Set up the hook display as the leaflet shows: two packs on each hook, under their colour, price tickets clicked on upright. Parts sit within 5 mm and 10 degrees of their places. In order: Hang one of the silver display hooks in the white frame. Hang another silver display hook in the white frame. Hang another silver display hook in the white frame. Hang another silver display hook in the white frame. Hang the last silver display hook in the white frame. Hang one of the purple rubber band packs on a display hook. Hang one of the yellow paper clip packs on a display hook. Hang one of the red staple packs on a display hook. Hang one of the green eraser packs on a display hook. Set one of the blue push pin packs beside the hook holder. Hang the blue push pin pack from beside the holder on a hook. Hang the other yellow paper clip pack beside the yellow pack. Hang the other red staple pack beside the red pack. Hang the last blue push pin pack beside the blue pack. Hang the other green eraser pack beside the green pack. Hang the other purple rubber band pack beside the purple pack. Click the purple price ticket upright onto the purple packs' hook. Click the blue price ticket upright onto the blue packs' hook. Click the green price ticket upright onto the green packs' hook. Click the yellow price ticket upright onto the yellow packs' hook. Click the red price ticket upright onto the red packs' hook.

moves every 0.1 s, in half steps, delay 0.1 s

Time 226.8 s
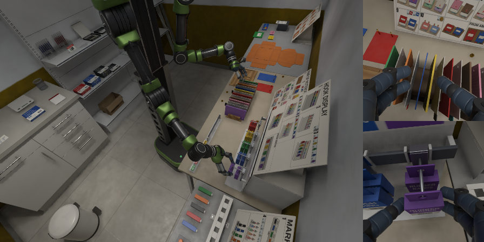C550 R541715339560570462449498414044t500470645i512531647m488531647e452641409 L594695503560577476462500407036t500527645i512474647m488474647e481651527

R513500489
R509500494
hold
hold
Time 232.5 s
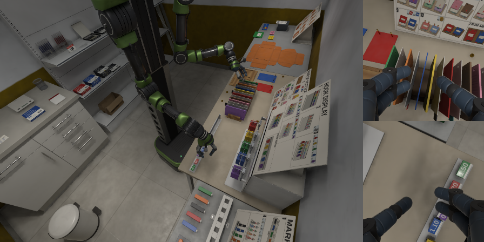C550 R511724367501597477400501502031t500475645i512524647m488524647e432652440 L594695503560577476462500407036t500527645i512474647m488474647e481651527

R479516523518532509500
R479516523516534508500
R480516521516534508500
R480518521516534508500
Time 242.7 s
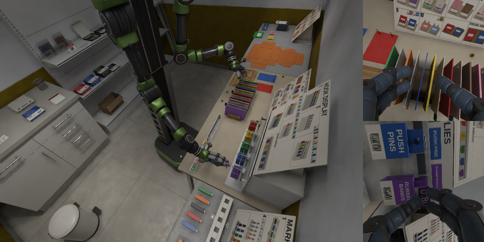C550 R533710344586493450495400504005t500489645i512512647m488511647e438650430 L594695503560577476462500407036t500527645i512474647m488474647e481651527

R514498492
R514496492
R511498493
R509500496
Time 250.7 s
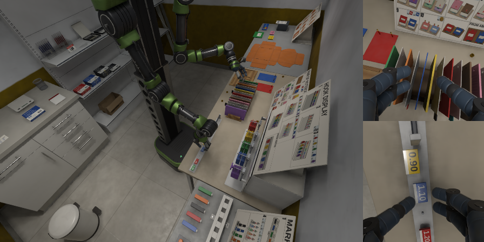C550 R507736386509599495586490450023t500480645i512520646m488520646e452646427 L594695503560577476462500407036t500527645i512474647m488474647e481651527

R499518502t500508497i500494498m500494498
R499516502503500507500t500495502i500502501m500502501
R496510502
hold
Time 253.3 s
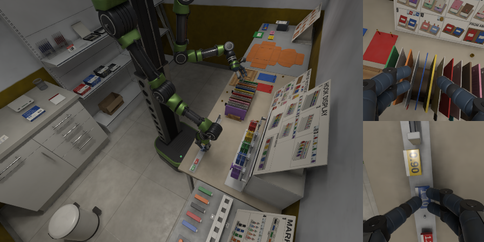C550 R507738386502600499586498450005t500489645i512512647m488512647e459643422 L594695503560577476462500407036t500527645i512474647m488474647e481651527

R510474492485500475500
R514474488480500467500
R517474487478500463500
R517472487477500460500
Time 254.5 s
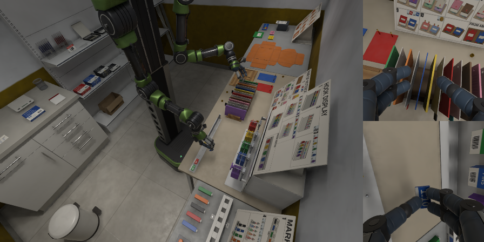C550 R518724379558575467564433462005t500490645i512512647m488512647e431652442 L594695503560577476462500407036t500527645i512474647m488474647e481651527

R518476485475500459500
R520474486475500459500
R520474486475500459500
R520474486478500459500
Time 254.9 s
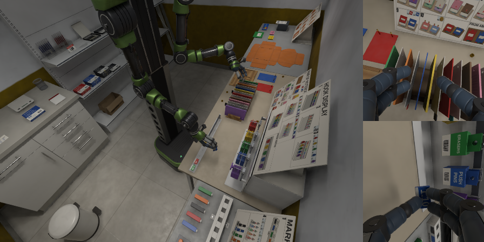C550 R522720376573554458547416473005t500490645i512512647m488512647e425652446 L594695503560577476462500407036t500527645i512474647m488474647e481651527

R520476486478500459500
R520476486477500460500
R520476486475502459500
R521476485475502459500
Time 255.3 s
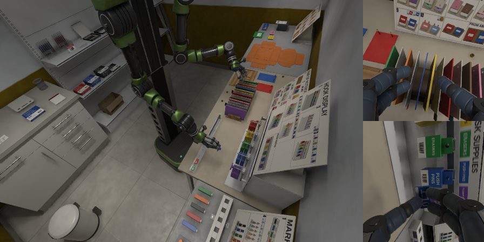C550 R526715373583530453525405484005t500490645i512512647m488512647e422652449 L594695503560577476462500407036t500527645i512474647m488474647e481651527

R524476484477500460500
R532478478481500465500
R544482470484500472500
R548488471
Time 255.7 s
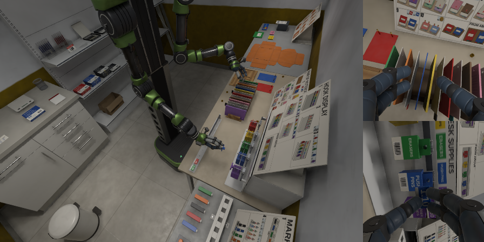C550 R531711370587505450504400497005t500490645i512512647m488512647e424652448 L594695503560577476462500407036t500527645i512474647m488474647e481651527

R546494474494500491500
R528498484
hold
R500498500
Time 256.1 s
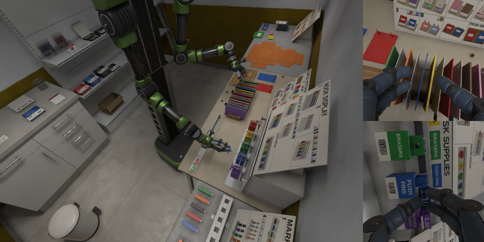C550 R538710365587498450498400501005t500490645i512512647m488512647e431652442 L594695503560577476462500407036t500527645i512474647m488474647e481651527

hold
hold
hold
R513502494498500496500
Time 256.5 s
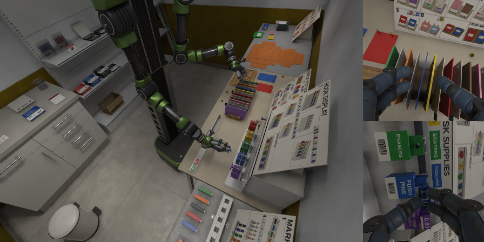C550 R538710366587498450498400501005t500490645i512512647m488512647e431652442 L594695503560577476462500407036t500527645i512474647m488474647e481651527

R525504485497502493500
R532504482495502492500
R528504484
R522502487498500496500
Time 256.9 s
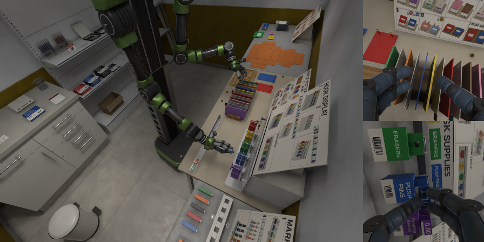C550 R543710363586494449495400503005t500490645i512512647m488512647e435652439 L594695503560577476462500407036t500527645i512474647m488474647e481651527

R518498490
R514498492
R511498493
R511498493
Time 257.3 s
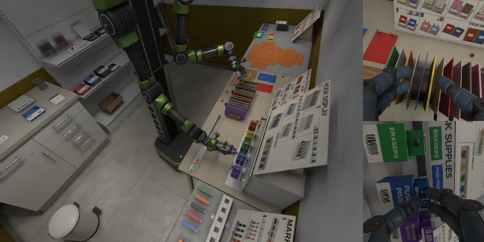C550 R546710361586493450494400503005t500490645i512512647m488512647e439651436 L594695503560577476462500407036t500527645i512474647m488474647e481651527

R509500494
R507498497
hold
hold
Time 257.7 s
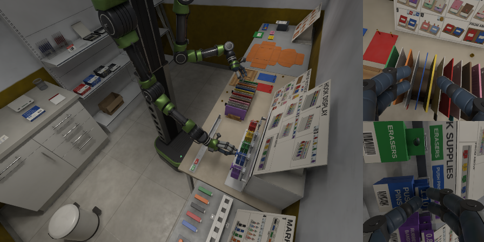C550 R547710360586493450494400503005t500490645i512512647m488512647e441650434 L594695503560577476462500407036t500527645i512474647m488474647e481651527

hold
R505498496
R511498493
R515498490
R522498487
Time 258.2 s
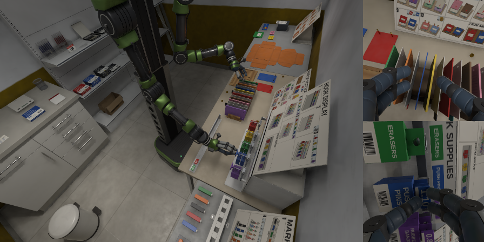C550 R547711360586493450494400503005t500490645i512512647m488512647e441650434 L593695503560577476462500407036t500527645i512474647m488474647e481651527

R523498486
R525498485
hold
R523496486
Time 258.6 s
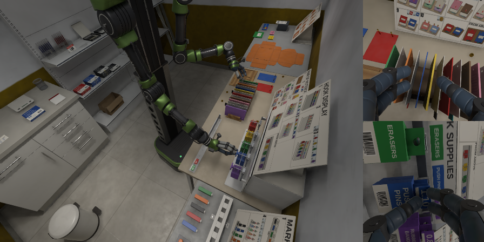C550 R548711360586493449493400503005t500490644i512513647m488513647e443650433 L593694504560576476462500407036t500527645i512474647m488474647e481651527

R515496490
R509498494
R501498498
R496498502
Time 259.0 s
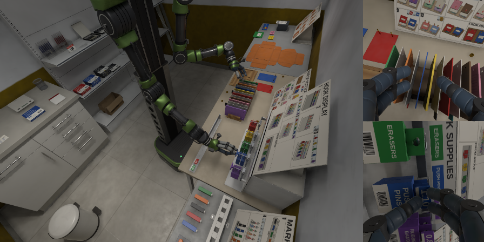C550 R548710360586493449493400503005t500490644i512513647m488513647e442650433 L593695503560576476462500407036t500527645i512474647m488474647e481651527

R493498503
R493500503
hold
hold
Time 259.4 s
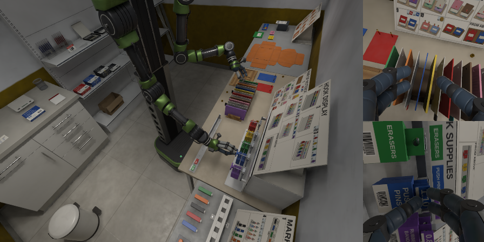C550 R548710360586493449493400503005t500490645i512513647m488513647e441650434 L594695503560577476462500407036t500527645i512474647m488474647e481651527

R495500504
hold
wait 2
Rt500523487i500479490m500478490
Rt500509494i500492495m500491495
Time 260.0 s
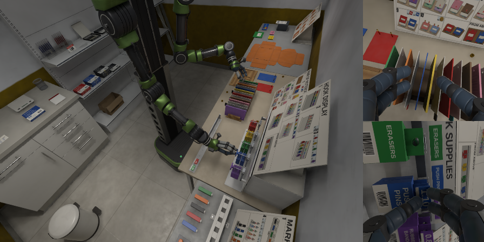C550 R548710360586493449493400503005t500490645i512513647m488513647e441650434 L594695503560577476462500407036t500527645i512474647m488474647e481651527

Rt500491500i500506499m500506499
Rt500485501i500511500m500511500
Rt500483502i500513501m500513500
Rt500490502i500509501m500509501
R497498501t500497500i500503500
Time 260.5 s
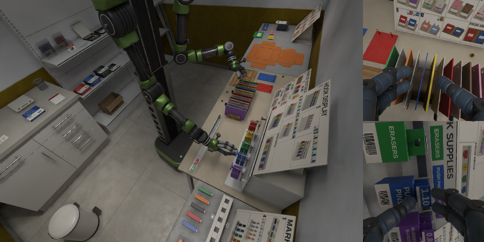C550 R547711361586493450494400503025t500478645i512521646m488521647e440650434 L594695503560577476462500407036t500527645i512474647m488474647e481651527

Rm500501500
R490500505
R475500515
R452504525502500504500
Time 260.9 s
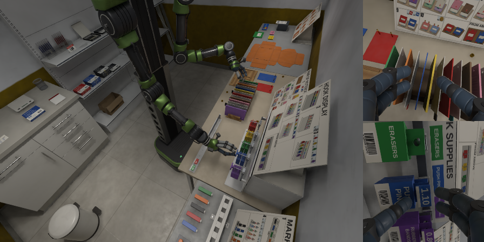C550 R547711361586493450494400503032t500475645i512524647m488524647e440650435 L594695503560577476462500407036t500527645i512474647m488474647e481651527

R432508527507500511500
R426512521511500521500
R432514508516500528500
R441516497518500532500
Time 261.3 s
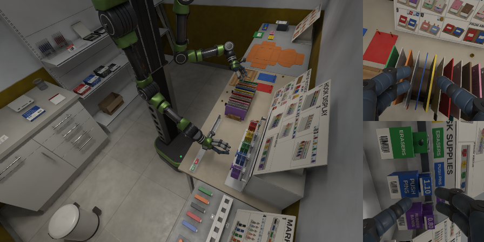C550 R538712365586500450499400500032t500475645i512524647m488524647e432652441 L594695503560577476462500407036t500527645i512474647m488474647e481651527

R448518489520500533500
R451518489519500535500
R450518490520500536500
R450518490520500536500
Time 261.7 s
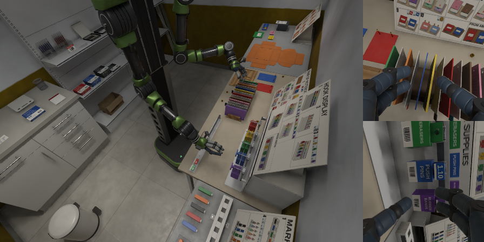C550 R528716364585521451518402489032t500475645i512524647m488524647e427652444 L594695503560577476462500407036t500527645i512474647m488474647e481651527

R450516490520502536500
R451516489520500536500
R452516490520500536500
R452518490520500536500
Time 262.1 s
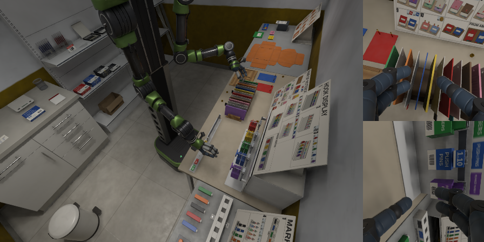C550 R520719362578544455538410478032t500475645i512524647m488524647e427652444 L594695503560577476462500407036t500527645i512474647m488474647e481651527

R452518490520500536500
R451518489520500536500
R452518490520500536500
R452518490520500536500
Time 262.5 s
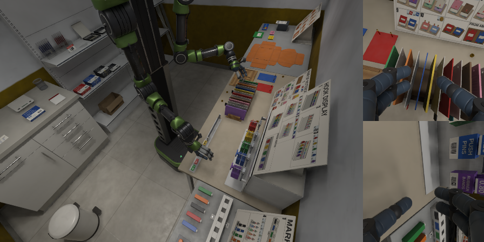C550 R511723361566564462555423467032t500475645i512524647m488524647e430652440 L594695503560577476462500407036t500527645i512474647m488474647e481651527

R452520490520500536500
R452518490520500536500
R452520490520500536500
R453518488520502536500
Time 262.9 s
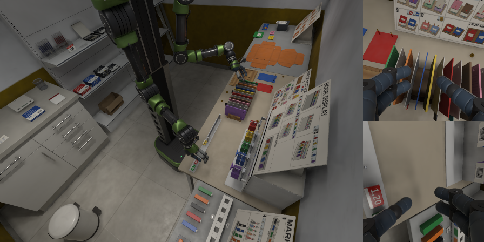C550 R503727359552581471569441459032t500475645i512524647m488524647e435651434 L594695503560577476462500407036t500527645i512474647m488474647e481651527

R453518488520502536500
R455518489519500535500
R455518489520500533500
R460516492517500529500
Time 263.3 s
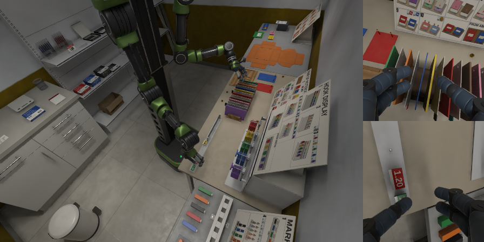C550 R495731357534592481579461453032t500475645i512524647m488524647e440649426 L594695503560577476462500407036t500527645i512474647m488474647e481651527

R468512495513500524500
R478508498508500517500
hold
R495500501502500504500
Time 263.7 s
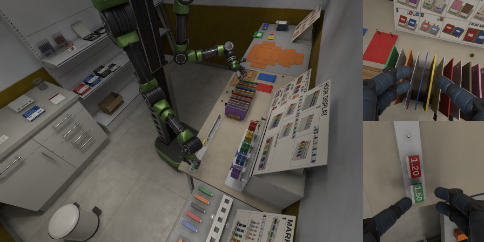C550 R489733356520597489584478451032t500475645i512524647m488524647e445646419 L594695503560577476462500407036t500527645i512474647m488474647e481651527

hold
hold
hold
R500504500503500507500t500503500i500496500m500496500
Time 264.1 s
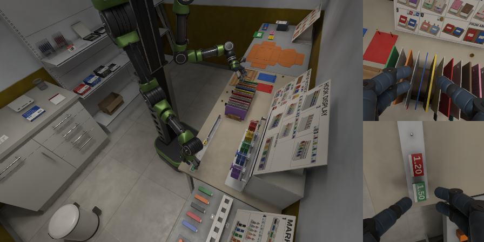C550 R488734356518598490584480450032t500475645i512524647m488524647e445646418 L594695503560577476462500407036t500527645i512474647m488474647e481651527

R501510498508500514500t500504500i500495500m500495500
R504514498511500521500t500504500i500495500m500495500
R505516496513500522500i500498500m500498500
R505520496511500521500t500511496i500491497m500491497
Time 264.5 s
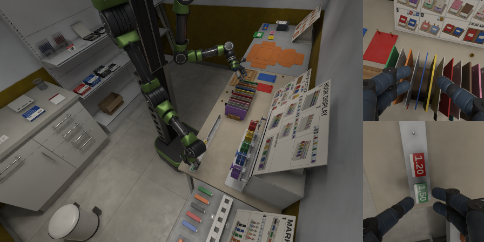C550 R489736356510599494586488450024t500479645i512519647m488520647e449643414 L594695503560577476462500407036t500527645i512474647m488474647e481651527

R504520498510500518500t500502499i500498499m500497499
R500518500t500509497i500492498m500492498
R499514502t500496503i500504502m500503502
Rt500496502
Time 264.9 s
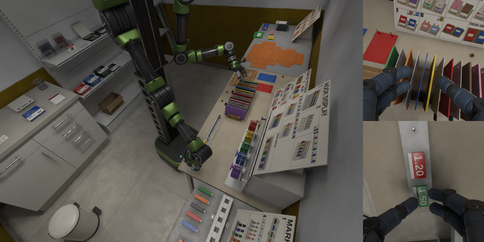C550 R489739355501600500586499449011t500486643i512514645m488514645e459634403 L594695503560577476462500407036t500527645i512474647m488474647e481651527

R498502503
hold
Rm500501500
hold
hold
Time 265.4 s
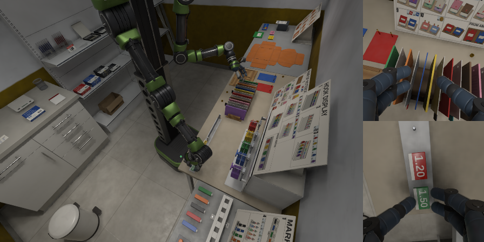C550 R489740355501600500586499449021t500480645i512519647m488518647e461632401 L594695503560577476462500407036t500527645i512474647m488474647e481651527

hold
hold
R498496503
hold
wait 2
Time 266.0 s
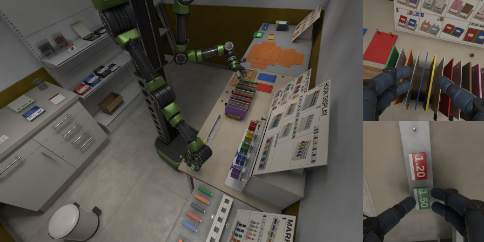C550 R489740355501600500586499449021t500480645i512519647m488518647e461633401 L594695503560577476462500407036t500527645i512474647m488474647e481651527

Rt500504500i500495500m500495500
Ri500494500
Rt500504501m500494500
Rt500504501i500494500m500494500
Rt500505500i500494500m500494500
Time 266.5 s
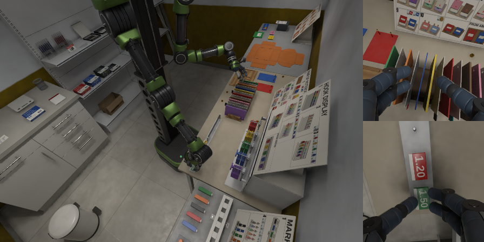C550 R489740355501600500586499449013t500484645i512514647m488514647e461633401 L594695503560577476462500407036t500527645i512474647m488474647e481651527

Rt500506500i500494500m500494500
Rt500507499i500494499m500494499
Rt500502499i500498499m500498499
Rt500512494i500490495m500490495
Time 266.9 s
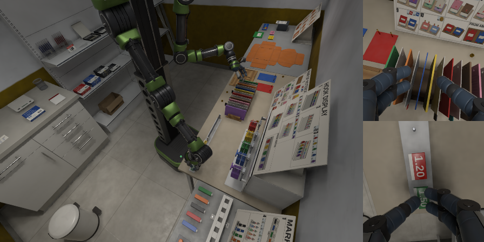C550 R489740355501600500586499449005t500488647i512510648m488510648e461633401 L594695503560577476462500407036t500527645i512474647m488474647e481651527

Rt500522488i500482491m500482491
Rt500529482i500476487m500476487
hold
hold
R496492502
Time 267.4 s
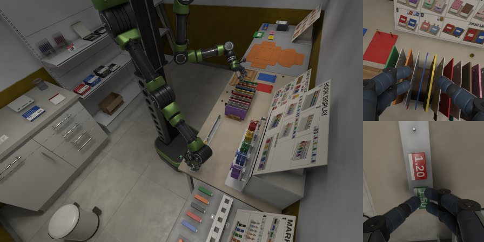C550 R489740355501600500586499449005t500488646i512510647m488510647e461633401 L594695503560577476462500407036t500527645i512474647m488474647e481651527

R499484502
R504476505498500496500
R510472511495500490500
R520474521490500482500
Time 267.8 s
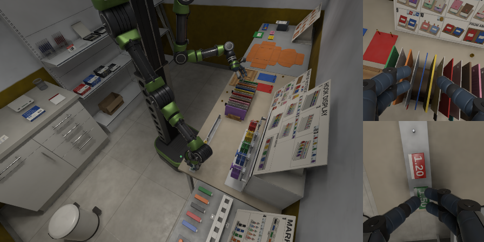C550 R490738355501600499586498449005t500488646i512510647m488510647e459635404 L594695503560577476462500407036t500527645i512474647m488474647e481651527

R530474528485500475500
R539474533480500467500
R545474534479500461500
R546472535477500460500
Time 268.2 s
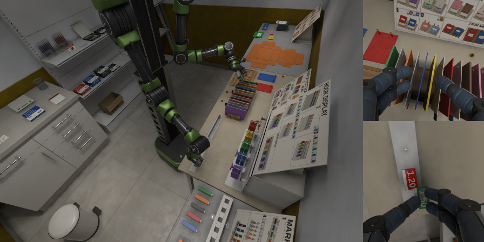C550 R495733359516598490585481450005t500488646i512510647m488510647e450644416 L594695503560577476462500407036t500527645i512474647m488474647e481651527

R548472536478500459500
R546472535475500459500
R546474535477498458500
R546474535475498459500
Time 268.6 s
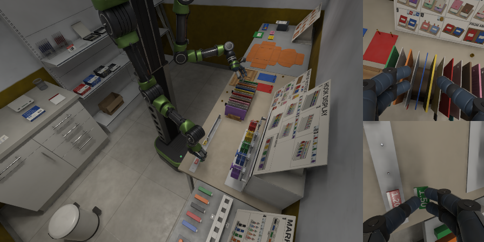C550 R504729365538590477577456454005t500488646i512510647m488510647e441650429 L594695503560577476462500407036t500527645i512474647m488474647e481651527

R548474536478500459500
R548474536478500459500
R548474536478500459500
R546474535475500459500
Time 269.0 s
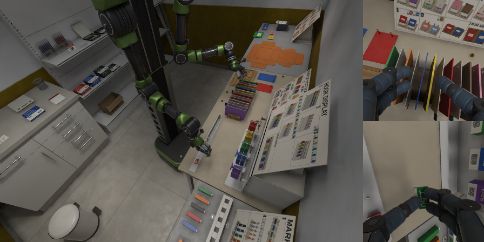C550 R513724370558575467564433462005t500488646i512510647m488510647e432652439 L594695503560577476462500407036t500527645i512474647m488474647e481651527

R546474535475500459500
R546474535477500458500
R548476536478500459500
R548476533478500459500
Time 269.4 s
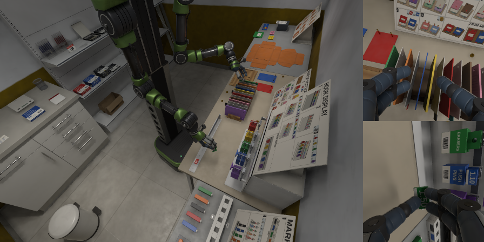C550 R522719376573554457547416473005t500488646i512510647m488510647e425652446 L594695503560577476462500407036t500527645i512474647m488474647e481651527

R549476535477498460500
R549476535475498459500
R549476535475500459500
R549476535475500459500
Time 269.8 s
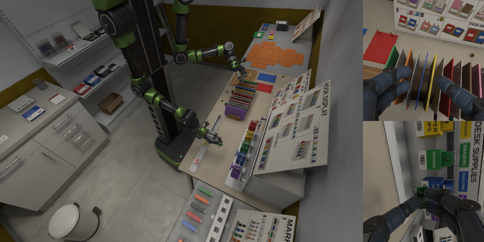C550 R531715381582530452526405485005t500488646i512510647m488510647e421652449 L594695503560577476462500407036t500527645i512474647m488474647e481651527

R548478533477500460500
R556480523481498465500
R565482509486498473500
R562488493492498483500
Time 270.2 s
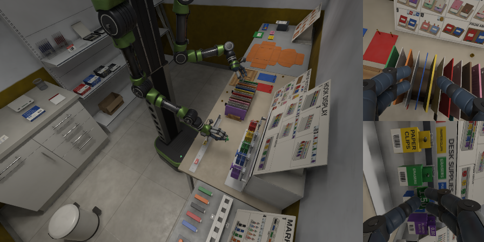C550 R540711386586505449504400498005t500488646i512510647m488510647e422652448 L594695503560577476462500407036t500527645i512474647m488474647e481651527

R550494486
R529498487498500496500
hold
R501498498
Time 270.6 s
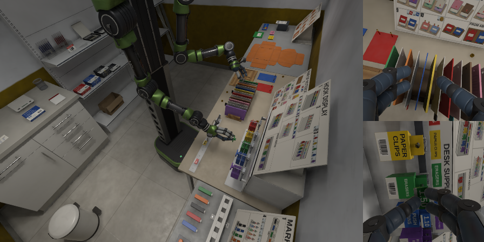C550 R549710384586499450499400501005t500488646i512510647m488510647e430652444 L594695503560577476462500407036t500527645i512474647m488474647e481651527

hold
hold
hold
hold
hold
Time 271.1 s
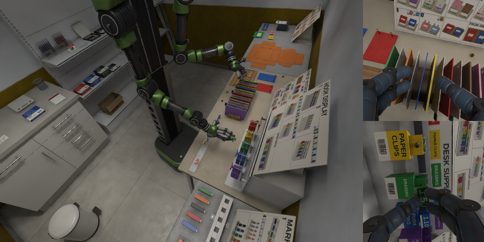C550 R549709383586498450498400501005t500488646i512510647m488510647e431652444 L594695503560577476462500407036t500527645i512474647m488474647e481651527

R498500499
hold
hold
hold
R511500493498500496500
